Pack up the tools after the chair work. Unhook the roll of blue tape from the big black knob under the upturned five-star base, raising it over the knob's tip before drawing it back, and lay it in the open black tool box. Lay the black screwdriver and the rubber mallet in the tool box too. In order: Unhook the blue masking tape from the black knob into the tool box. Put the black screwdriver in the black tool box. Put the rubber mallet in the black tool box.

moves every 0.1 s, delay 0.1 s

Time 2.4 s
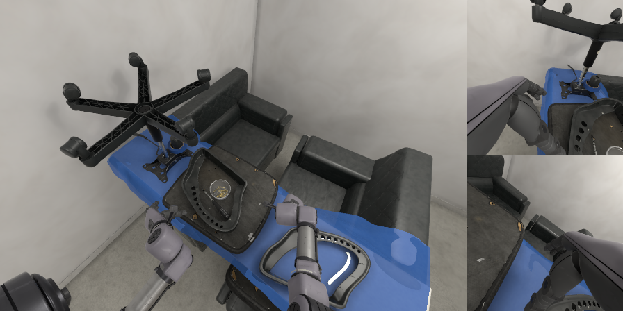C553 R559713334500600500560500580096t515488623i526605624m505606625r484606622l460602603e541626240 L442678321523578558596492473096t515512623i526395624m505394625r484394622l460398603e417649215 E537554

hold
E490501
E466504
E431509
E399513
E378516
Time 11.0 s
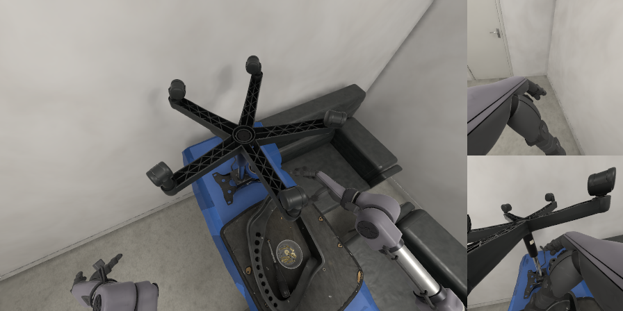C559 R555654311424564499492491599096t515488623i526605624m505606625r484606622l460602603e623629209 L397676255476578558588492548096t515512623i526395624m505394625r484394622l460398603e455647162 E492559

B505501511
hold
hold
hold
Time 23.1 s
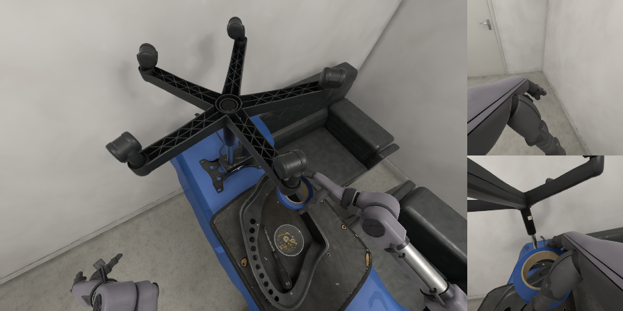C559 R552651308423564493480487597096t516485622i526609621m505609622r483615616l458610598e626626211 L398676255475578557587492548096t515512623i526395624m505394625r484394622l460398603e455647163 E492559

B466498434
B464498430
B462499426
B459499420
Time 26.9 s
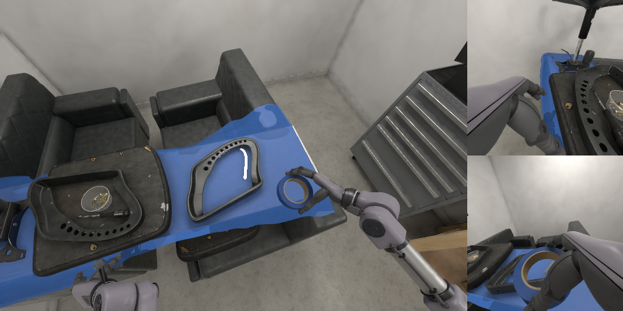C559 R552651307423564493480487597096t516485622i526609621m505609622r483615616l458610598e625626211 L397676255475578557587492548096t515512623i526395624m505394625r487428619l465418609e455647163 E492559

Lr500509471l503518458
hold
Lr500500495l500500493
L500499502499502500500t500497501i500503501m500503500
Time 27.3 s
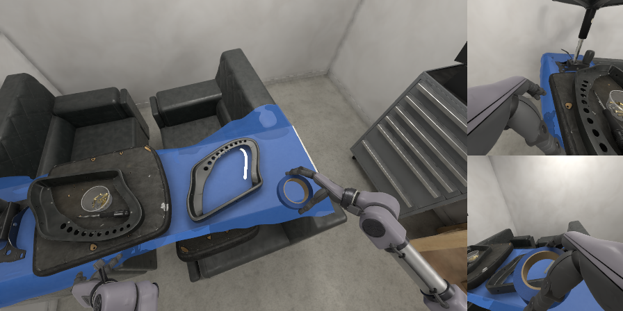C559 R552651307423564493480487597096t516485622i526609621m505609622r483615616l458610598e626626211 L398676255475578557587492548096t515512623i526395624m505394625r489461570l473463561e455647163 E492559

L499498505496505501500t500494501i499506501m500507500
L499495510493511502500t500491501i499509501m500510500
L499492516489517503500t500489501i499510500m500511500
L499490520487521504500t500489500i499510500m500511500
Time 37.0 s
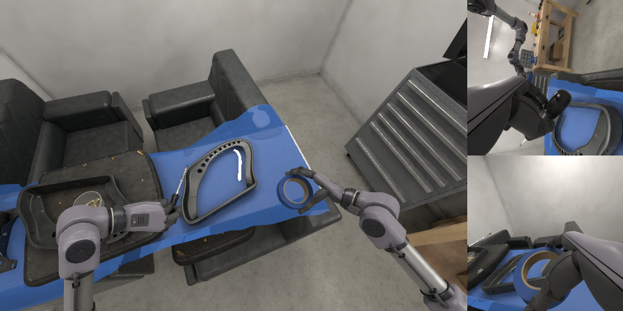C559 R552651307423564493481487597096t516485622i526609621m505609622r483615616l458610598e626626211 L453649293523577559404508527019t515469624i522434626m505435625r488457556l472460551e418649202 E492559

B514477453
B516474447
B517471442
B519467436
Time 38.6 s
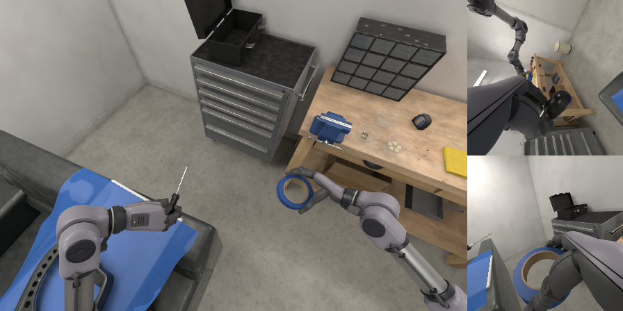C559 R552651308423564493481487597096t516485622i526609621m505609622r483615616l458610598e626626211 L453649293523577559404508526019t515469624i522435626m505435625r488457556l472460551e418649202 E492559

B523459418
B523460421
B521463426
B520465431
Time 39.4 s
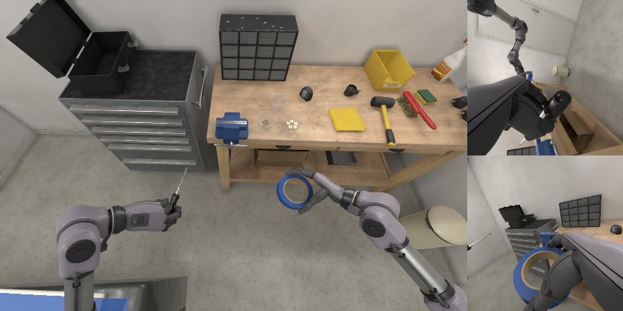C559 R552651307423564493481487597096t516485622i526609621m505609622r483615616l458610598e626626211 L453649293523577559404508526019t515469624i522435626m505435625r488457556l472460551e418649202 E492559

B512481460
B510484467
B508487473
B506491481
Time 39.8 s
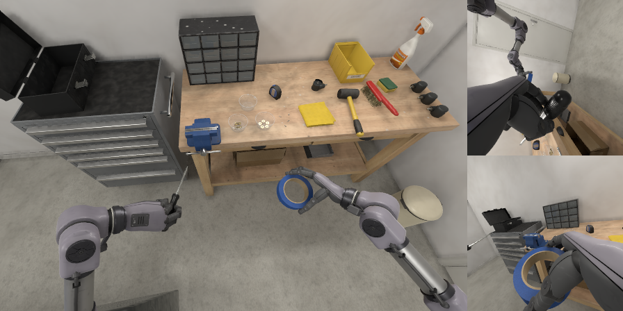C559 R552651307423564493481487597096t516485622i526609621m505609622r483615616l458610598e626626211 L453649293523577559404508526019t515469624i522435626m505435625r488457556l472460551e418649202 E492559

Lt502485495 B504495489
hold
hold
hold
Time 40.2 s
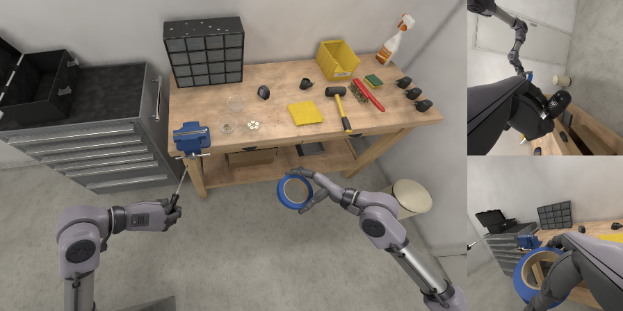C559 R552651307423564493480487597096t516485622i526609621m505609622r483615616l458610598e626626211 L453649293523577559404508526019t515470624i522435626m505435625r488457556l472460551e418649202 E492559

hold
hold
E503495
E514478
E527457
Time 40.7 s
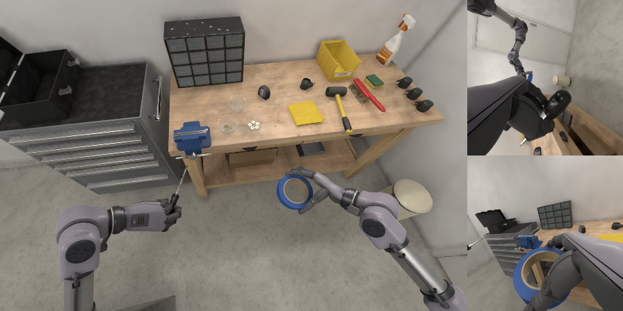C558 R552651307423564493481487597096t516485622i526609621m505609622r483615616l458610598e625626211 L453650293523577559404508527019t516470624i522435626m505435625r488457556l472460551e418649202 E492559

E533447
E526458
hold
hold
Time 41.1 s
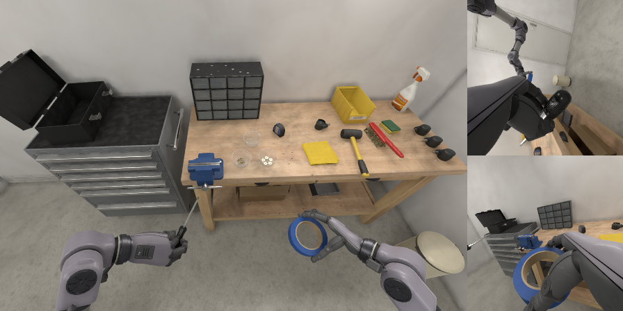C548 R559654299423564502491487599096t516485622i526609621m505609622r483615616l458610598e622629195 L460652295529577556407508537019t516470624i522435626m505435625r488457556l472460551e415652209 E499549

hold
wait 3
E499500
E484503
E456508
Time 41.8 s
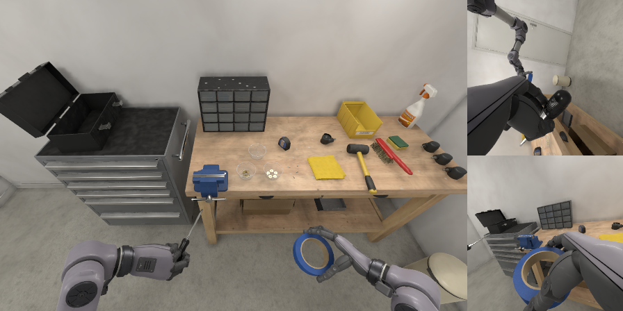C546 R561655297423564503493487599096t516485622i526609621m505609622r483615616l458610598e621630192 L461653295530577556408508539019t516470624i522435626m505435625r488457556l472460551e414652210 E500547

E421514
E392520
E379522
E384521
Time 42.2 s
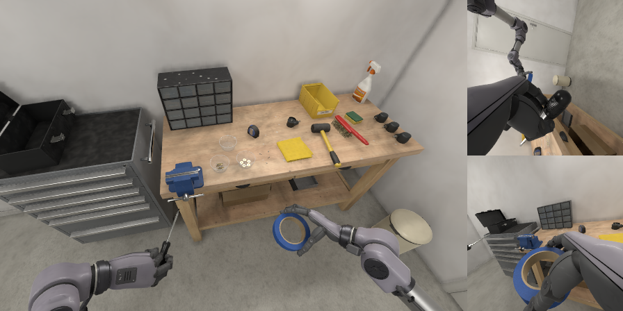C549 R543654310425564484469487594096t516485622i526609621m505609622r483615616l458610598e628629224 L447652284516577561401508515019t516470624i522435626m505435625r488457556l472460551e422651190 E485550

E408517
hold
hold
hold
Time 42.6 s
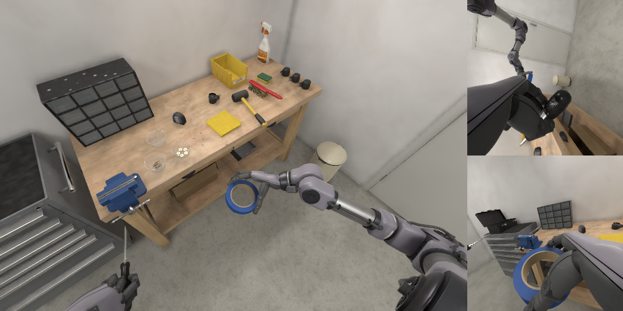C553 R508653321438564455433487573096t516485622i526609621m505609622r483615616l458610598e620628277 L430651258489577562404508473019t516470624i522435626m505435625r488457556l472460551e447650162 E461554

hold
hold
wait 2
R500499500 L500499500
R500494500e500494500 L500494500e500494500
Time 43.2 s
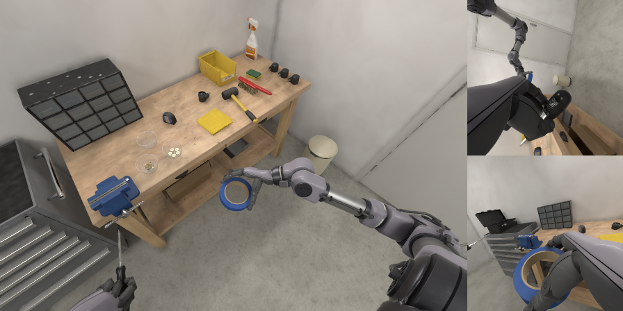C554 R505653322439564453431487571096t516485622i526609621m505609622r483615616l458610598e619627281 L430651256487577562405508470019t516470624i522435626m505435625r488457556l472460551e449650161 E460554

R500487500e500486500 L500486500e500486500
R500479500e500479501 L500479500e499479500
R500474500e502474503 L500474500e497477500
R500472500e503473504 L500472500e496477500
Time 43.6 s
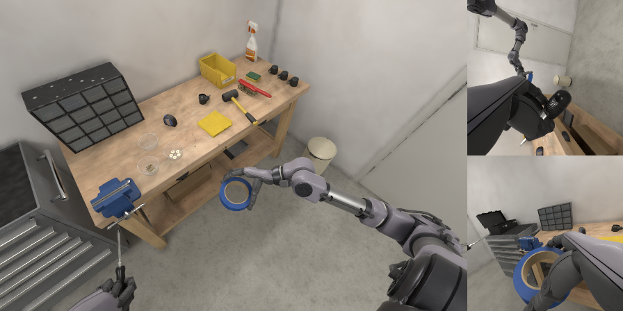C554 R505652322439564453431487571096t516485622i526609621m505609622r483615616l458610598e619628281 L430650256487577562405508470019t516470624i522435626m505435625r488457556l472460551e449651161 E460554

R500476501e501476502 L500476500e498478500
R500479500e500479500 L499479500e500479500
R500479500e500479499 L500479500e501478500
R500478500e500478500 L500478500e500478500
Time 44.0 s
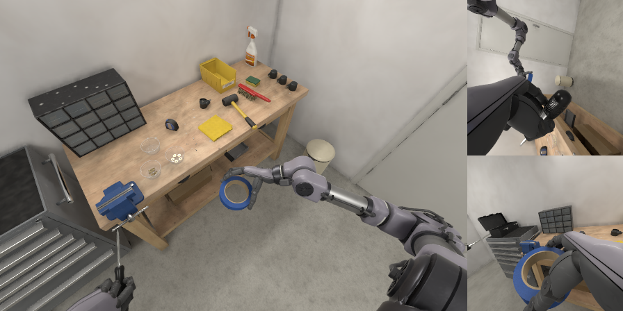C554 R505651322439564453431487571096t516485622i526609621m505609622r483615616l458610598e620627282 L430649256487577562405508470019t516470624i522435626m505435625r488457556l472460551e448651161 E460554

R500479501e500479500 L500479500e501479500
R500484500e498483497 L500484500e503480500
R500491500e497490496 L500491500e505486500
L500498500
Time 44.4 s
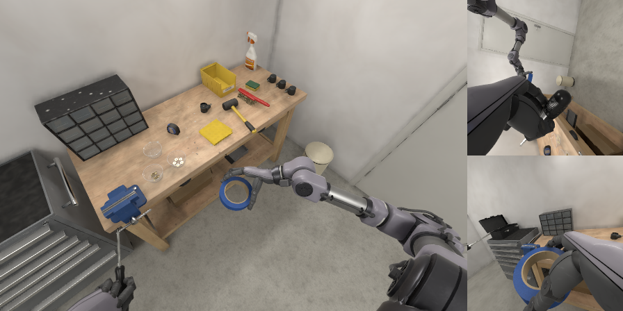C554 R505652322439564453431487571096t516485622i526609621m505609622r483615616l458610598e619626281 L430650256487577562405508470019t516470624i522435626m505435625r488457556l472460551e448650161 E460554

hold
hold
hold
hold
B502500502
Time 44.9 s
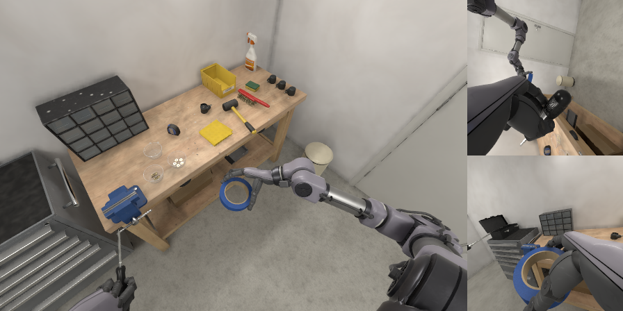C554 R505653322439564453431487571096t516485622i526609621m505609622r483615616l458610598e619627281 L430651256487577562405508470019t516470624i522435626m505435625r488457556l472460551e449650161 E460554

Lt501485496i499510497m500508497 B507499507
B513499513
B519498519
B525498525
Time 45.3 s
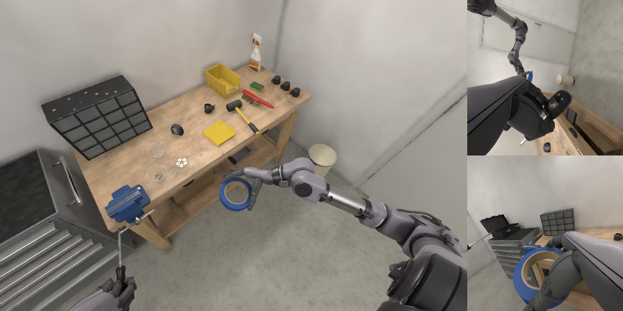C554 R505653322439564453431487571096t516485622i526609621m505609622r483615616l458610598e620627279 L430651256487577562405508470019t515470624i522435625m505436625r488457556l472460551e449650160 E460554

B531497530
B537497535
B543497541
B548497547
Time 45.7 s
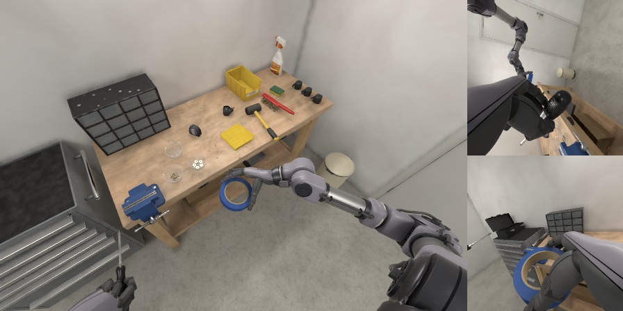C554 R505653322439564453431487571096t516485622i526609621m505609622r483615616l458610598e621627277 L430651256487577562405508470019t515470624i522435625m505436625r488457556l472460551e449650160 E460554

B552497551
B556497555
B560497559
B564497562
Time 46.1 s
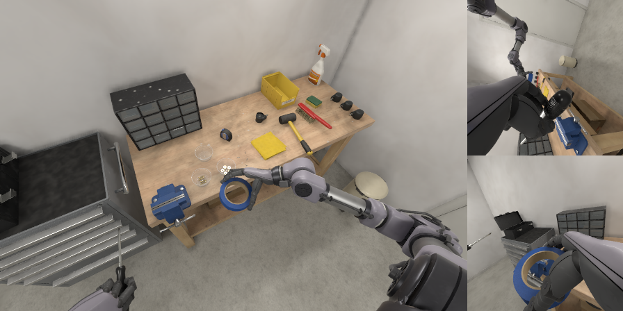C554 R505653322439564453431487571096t516485622i526609621m505609622r483615616l458610598e622628276 L430651256487577562405508470019t515470624i522435625m505436625r488457556l472460551e450650160 E460554

B568497567
B570496568
B572496571
B575497573
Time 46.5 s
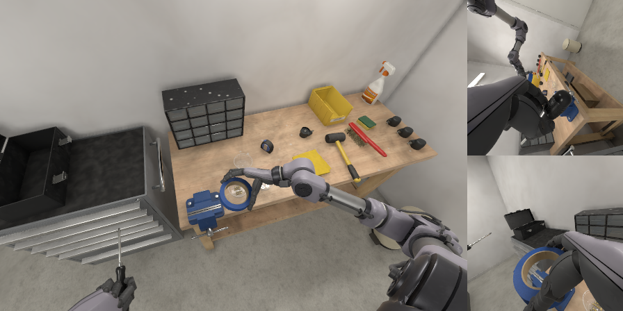C554 R505653321439564453431487571096t516485622i526609621m505609622r483615616l458610598e623627275 L430651256487577562405508470019t515470624i522435625m505436625r488457556l472460551e450650159 E460554

B576497574
B577497576
B578497577
B578497576
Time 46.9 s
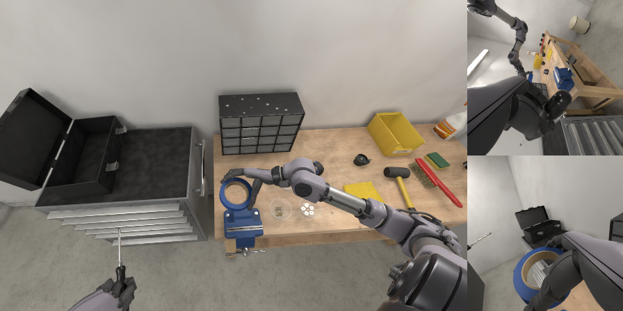C554 R505653322439564453431487571096t516485622i526609621m505609622r483615616l458610598e623628275 L430651256487577562405508470019t515470624i522435625m505436625r488457556l472460551e450650159 E460554

B579497576
B578497576
B576497574
B573497572
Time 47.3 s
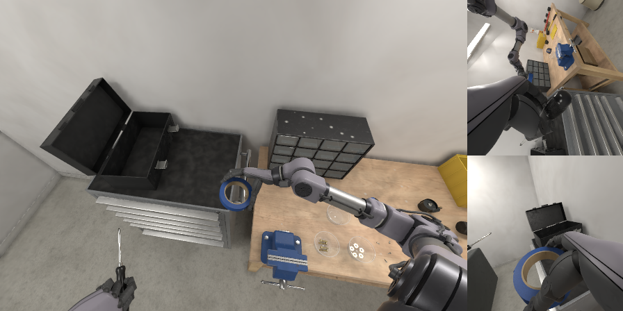C554 R505653322439564453431487571096t516485622i526609621m505609622r483615616l458610598e623628275 L430651256487577562405508470019t515470624i522435625m505436625r488457556l472460551e450650159 E460554

B572497571
B569497567
B566497564
B563497561
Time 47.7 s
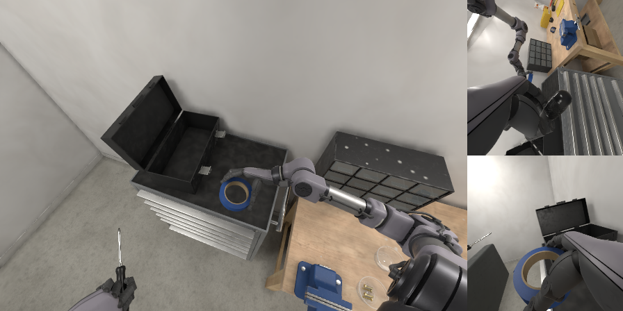C554 R505653321440564453431487571096t516485622i526609621m505609622r483615616l458610598e623627275 L430651256487577562405508470019t515470624i522435625m505436625r488457556l472460551e450650159 E460554

B557497556
B552496552
B548496547
B544497543
